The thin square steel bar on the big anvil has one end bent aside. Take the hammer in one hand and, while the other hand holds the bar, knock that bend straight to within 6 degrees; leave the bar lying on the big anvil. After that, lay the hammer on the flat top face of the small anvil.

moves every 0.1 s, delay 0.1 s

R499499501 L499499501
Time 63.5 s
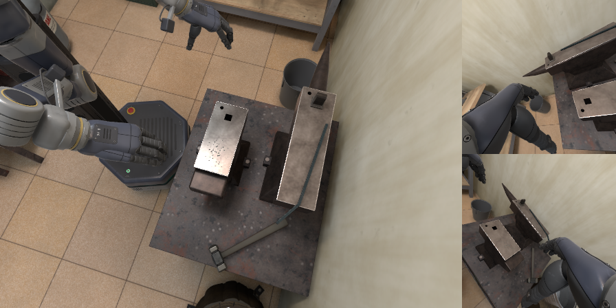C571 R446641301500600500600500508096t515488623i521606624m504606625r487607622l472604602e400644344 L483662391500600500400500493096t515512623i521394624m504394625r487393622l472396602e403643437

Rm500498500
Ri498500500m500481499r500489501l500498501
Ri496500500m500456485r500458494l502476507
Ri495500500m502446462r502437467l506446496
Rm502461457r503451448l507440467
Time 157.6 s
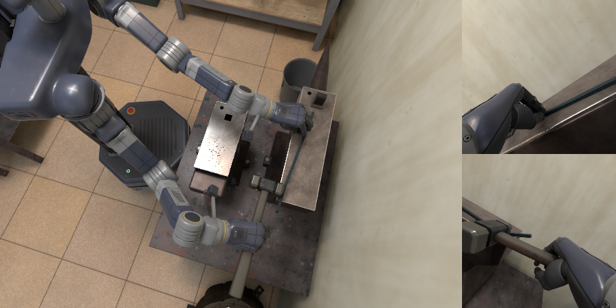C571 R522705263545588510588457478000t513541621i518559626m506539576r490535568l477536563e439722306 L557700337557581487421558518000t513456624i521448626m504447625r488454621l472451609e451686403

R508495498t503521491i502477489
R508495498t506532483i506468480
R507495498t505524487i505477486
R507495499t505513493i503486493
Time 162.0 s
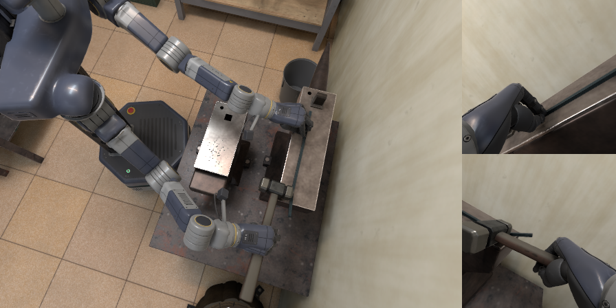C571 R529705261546588510588457478000t509552617i519539616m506540577r490536568l477536563e442718305 L557700337557581487421558518000t513459624i522451625m504447625r488454621l472451609e451686403

R498494501t504500500i501510506
R495491502t503493503i500515508 L499498502
R491486502t502490504i499516507 L499495502
R490477500t501490504 L499493501500501500500
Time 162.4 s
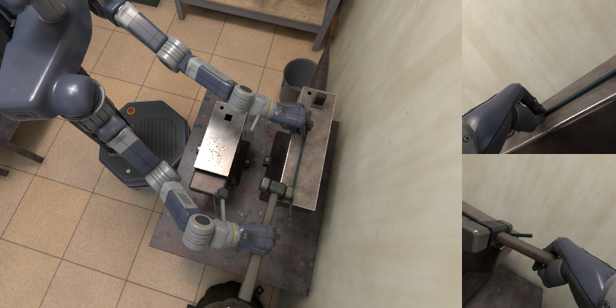C571 R528704261546588510588457478000t510550618i520547622m506540577r490536568l477536563e442718305 L558700337556582487420558518000t513459624i522451625m504448625r488454621l472451609e451686403

R492467496 L498491501500503500500i501498500r500496500l500497500
R494456492506500499500t502503499i500496498 L498492501500504500500l500496500
R495450489508500498500t504519492i502481491 L499496502500504500500
R497449489513500497500t506531484i505470482 L499498502500504500500
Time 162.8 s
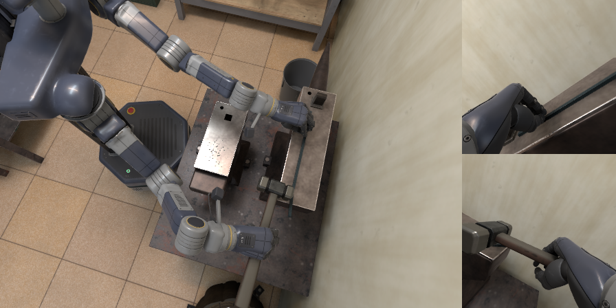C571 R526690258546588511587457477000t512545620i521554624m506540577r490535568l477536563e444712300 L558698337555582485421557522000t513459624i522451625m504449625r488450621l472448609e451685403

R499451491518500496500t505523488i500479488 L498498502499504499500
R500453492521500496500t502508496i500498499 L498498502499505499500
R500457493522500496500t503502500i502505504m500501495 L499498502500505500500
R500460494521500495500t502495503i501511507 L499497502500504500500
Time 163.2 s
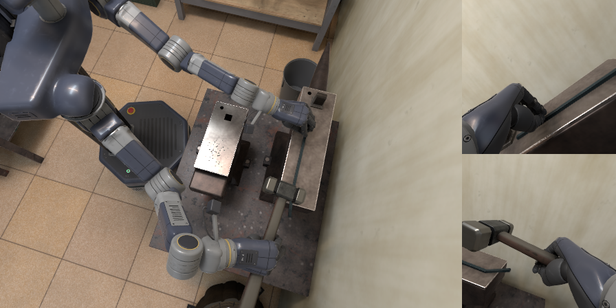C571 R526671254549581530586460468000t512554617i521541618m506541577r490536568l477536563e449696293 L558698336554582481423558527000t513459624i522451625m504449625r488450621l472447609e452687405

R500461494520500495500t500488505i498516508 L498498502500504500500
R499464494519501496500t500489504 L498498502500504500500
R499468496517501496500t501491503i500509504 L498498502500503499500i500498500
R499476498512500497500 L498498502
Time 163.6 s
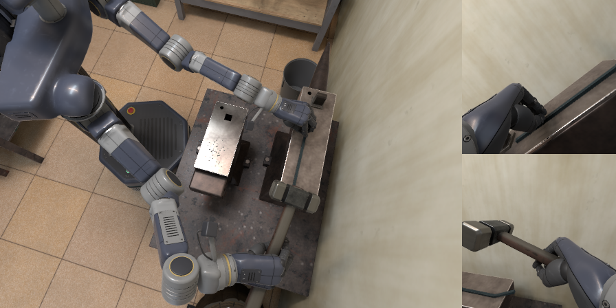C571 R527657252554568550584465458000t511546620i520555626m505541577r490536568l477536563e451683288 L559697336553582478425557532000t513459624i522451625m504449625r488450621l472447609e452687405

R498484499508500498500t502512496i502486494r501502494
R498490500t504526488i503473484 L498498502499500500500
Rt505530483i503471480
Rt505517491i503485491
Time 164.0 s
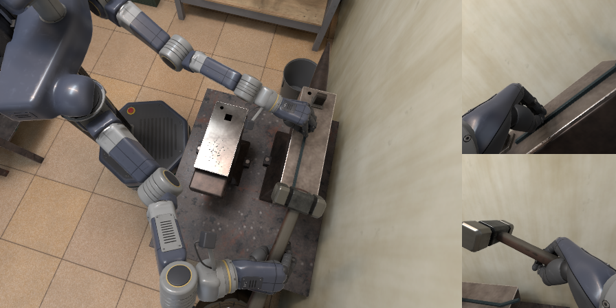C571 R528652251555563555583466456000t510553618i519543620m505541577r490536569l477536563e451678287 L559697336553582478425558532000t513459624i522451625m504449625r488450621l472447609e452687406

Rt505509496i504497500
R497495502503500499500t504501500i503506505 L497498502
Rt502493502i501512506
Rt501497501i497508503 L498500501
